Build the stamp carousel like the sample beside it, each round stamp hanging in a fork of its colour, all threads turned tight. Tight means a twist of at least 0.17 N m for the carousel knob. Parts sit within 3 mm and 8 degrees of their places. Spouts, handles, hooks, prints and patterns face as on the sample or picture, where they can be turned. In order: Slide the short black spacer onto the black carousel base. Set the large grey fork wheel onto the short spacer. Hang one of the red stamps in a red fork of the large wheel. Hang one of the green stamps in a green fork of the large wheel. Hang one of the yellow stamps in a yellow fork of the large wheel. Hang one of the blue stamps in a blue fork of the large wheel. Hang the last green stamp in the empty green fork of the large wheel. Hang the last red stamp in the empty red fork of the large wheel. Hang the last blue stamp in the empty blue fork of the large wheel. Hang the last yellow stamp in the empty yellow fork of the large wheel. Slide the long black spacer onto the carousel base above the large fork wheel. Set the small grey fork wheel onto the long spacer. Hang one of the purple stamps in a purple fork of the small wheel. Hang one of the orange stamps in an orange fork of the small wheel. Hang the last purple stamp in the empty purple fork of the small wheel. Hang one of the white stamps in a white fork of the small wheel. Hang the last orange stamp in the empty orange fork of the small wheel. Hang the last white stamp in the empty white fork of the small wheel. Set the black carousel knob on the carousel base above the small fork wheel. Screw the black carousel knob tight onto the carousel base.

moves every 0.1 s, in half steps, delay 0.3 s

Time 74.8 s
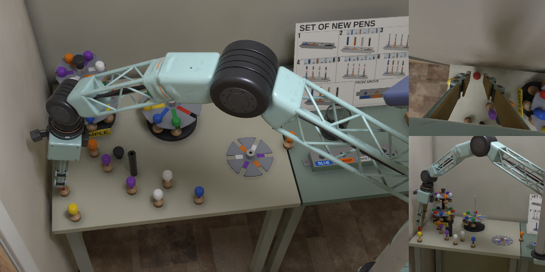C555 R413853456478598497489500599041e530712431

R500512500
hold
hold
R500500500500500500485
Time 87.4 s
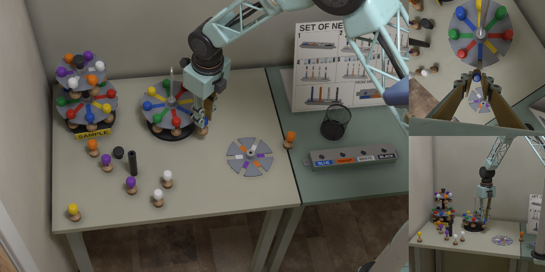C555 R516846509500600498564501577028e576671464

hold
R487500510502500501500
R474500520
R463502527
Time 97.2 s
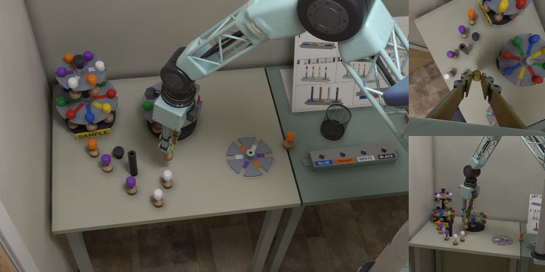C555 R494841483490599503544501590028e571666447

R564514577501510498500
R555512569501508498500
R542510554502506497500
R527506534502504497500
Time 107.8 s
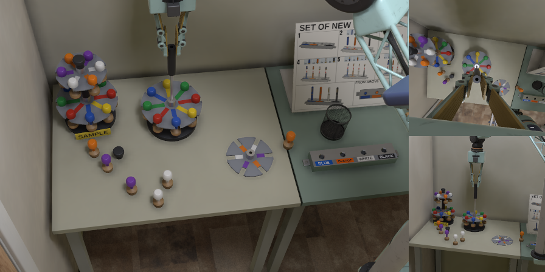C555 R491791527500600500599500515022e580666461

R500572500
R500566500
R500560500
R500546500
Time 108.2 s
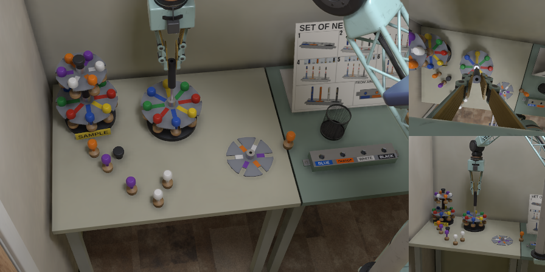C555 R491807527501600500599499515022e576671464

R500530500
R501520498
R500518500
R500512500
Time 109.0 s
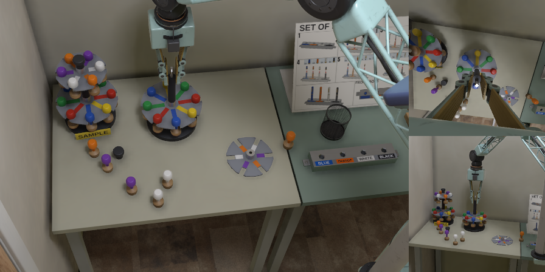C555 R491822527500600500599500515022e572677466

hold
hold
R500506500500500500516
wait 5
R500490500
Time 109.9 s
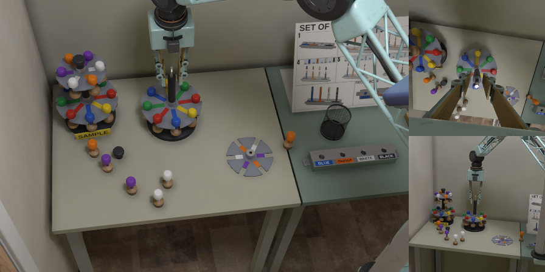C555 R491823527500600500599500515038e572677467

R500474500
R500448500
R500426500
R500416500500498500500
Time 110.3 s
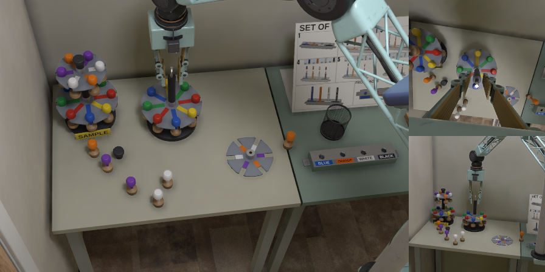C555 R491822527500600500599500515039e572677466

R501426498500496500500
R511450493498490499500
R528470484498482499500
R555496472498476499500
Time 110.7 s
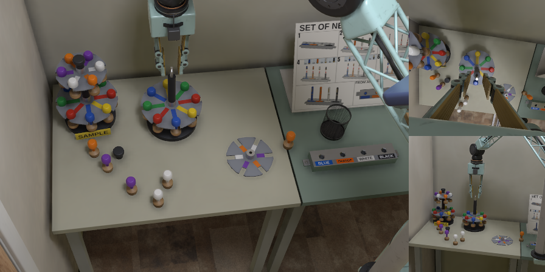C555 R491807527500600501599500516038e577670463

R577518461500472500500
R587536454500468500500
R591544452498468499500
R591550452498470499500
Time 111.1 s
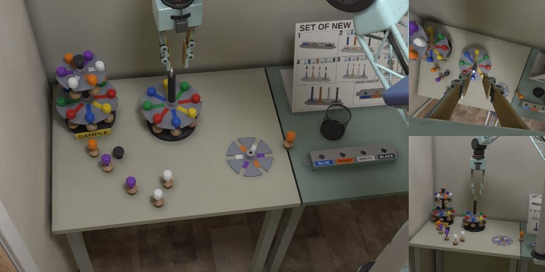C555 R498802523500600500596500529038e584662459

R590552454500474497500
R587554454500474497500
R584558455498474496500
R584560455498472496500
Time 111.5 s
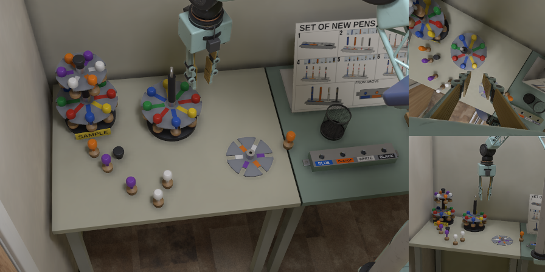C555 R517812513498600501587501550039e593654455

R582564455498472496500
R578570460498472496500
R573576463498472496500
R566584465498470499500
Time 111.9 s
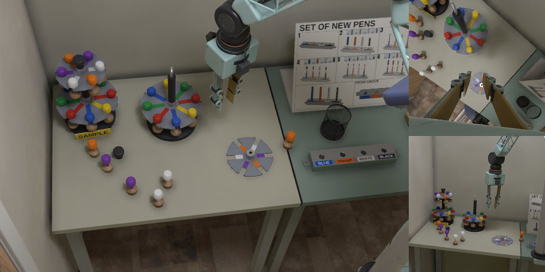C555 R535824503499600501575500566039e597651454

R558592469498470499500
R544594476500472497500
R530590485500474497500
R516576492500478497500
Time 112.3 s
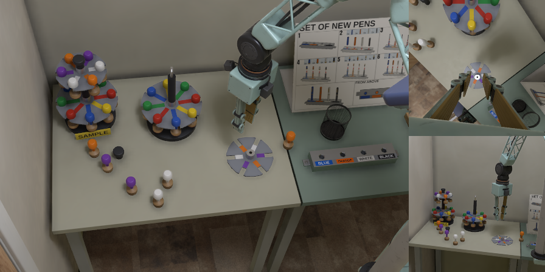C555 R548838496499600500562500579039e596653457

R508558496500486500500
R501534498500492500500
R500512500
hold
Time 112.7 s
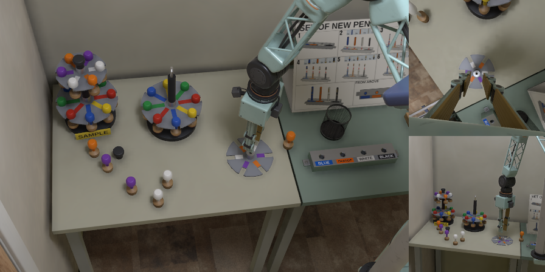C555 R555857493500600500546500589039e588662465

hold
R500500500
R500506500
R501516498
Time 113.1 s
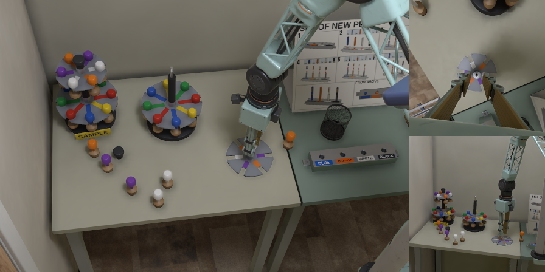C555 R555861493500600500542500591038e585665467

R500530500
R498538499
R498538499
R501530498
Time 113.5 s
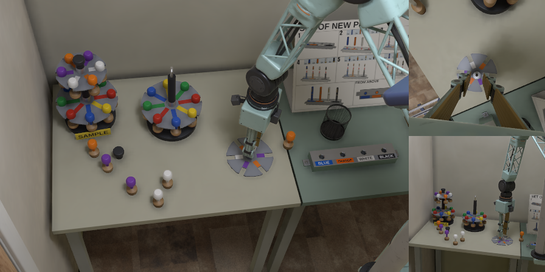C555 R555864492500600500542500591039e583668468

R500518500
R500508500
hold
hold
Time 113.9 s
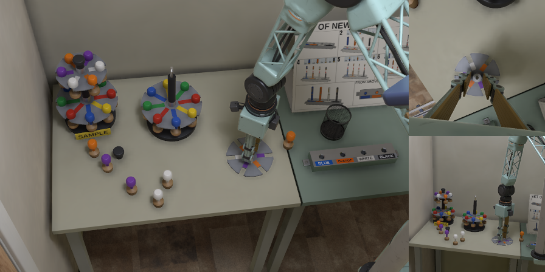C555 R555871492500600500542500591038e580673471

R500500500500500500485
hold
hold
hold
hold
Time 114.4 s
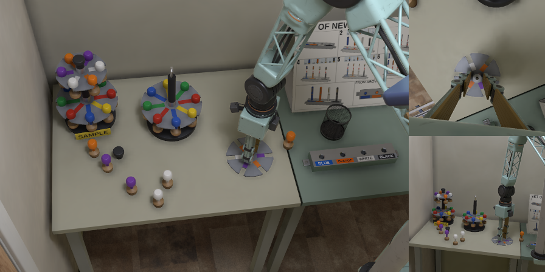C555 R555871492500600500542500591039e580673471

R500500500500500500495
hold
hold
R500492500500502500500
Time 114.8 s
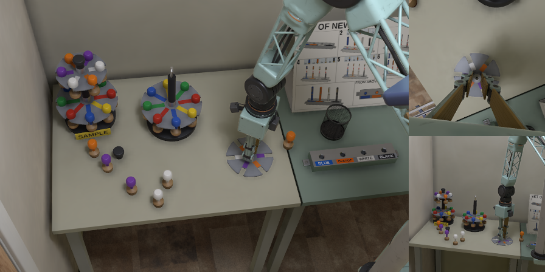C555 R555871492500600500542500591026e580673471

R500478500
R500458500500508500500
R499442502500518500500
R498426503500528500500
R496414502500534500500
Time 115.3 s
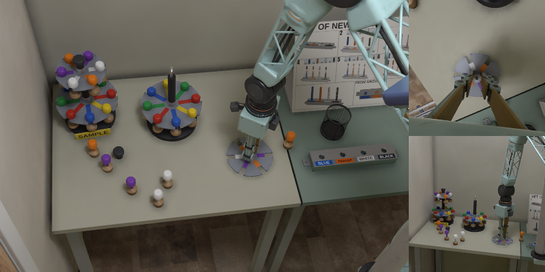C555 R555869492500600500543500590026e582670469

R492408504500538500500
R487410507500538500500
R480416509498538499500
R474420513498538499500
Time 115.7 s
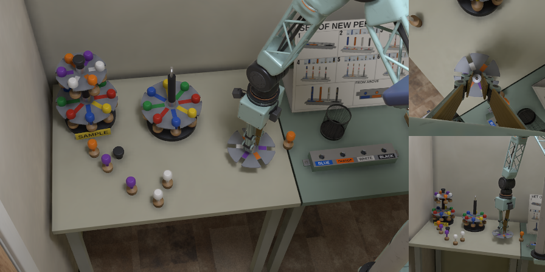C555 R555856493500600500559500581026e588661464

R469424516500538500507
R464426520500538500500
R457430522502538501500
R452432526502538501500
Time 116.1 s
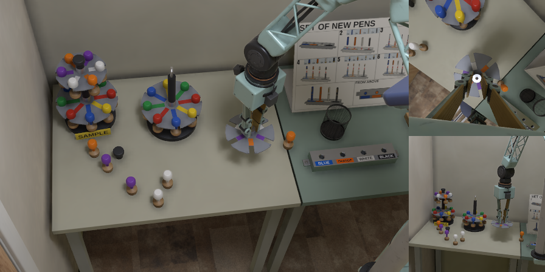C555 R551838494500600500579500561025e597652456

R448438527500538503500
R442440531500538503500
R437444534500538503500
R430446537502538501500
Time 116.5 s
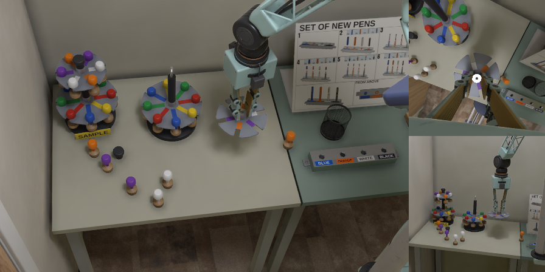C555 R543823499501600500593499537025e600648451

R429450538502538501500
R426450538502538501500
R426452538502538504500
R427452537502538504500
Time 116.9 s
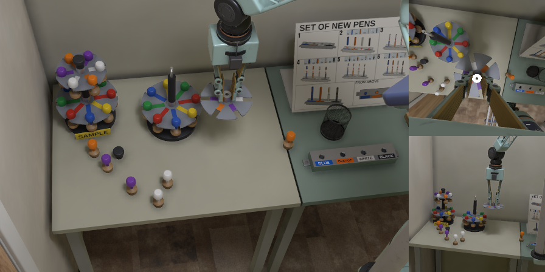C555 R530811506501600500600499510025e598648451

R430456537502538504500
R432460538502538501500
R436464536502536501500
R437474534502536504500
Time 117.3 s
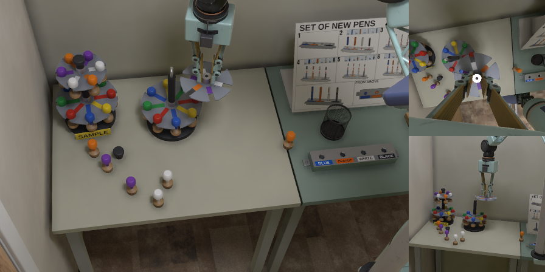C555 R515801514501600499598499482025e593653453

R442482531502538504500
R448492527503538502500
R457508522502536501500
R468522515502534501500
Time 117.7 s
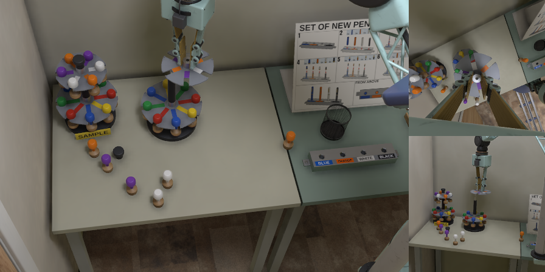C555 R500793522501600499588499453025e584661458

R481532511502528504500
R492530504502520504500
R500522500502512501500
hold
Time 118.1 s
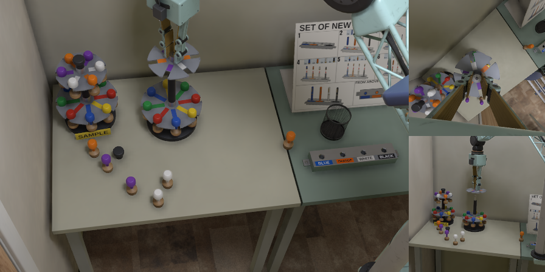C555 R492795526501600499575498433025e579667461

R500500500500500500500
R500496500
hold
R501502498
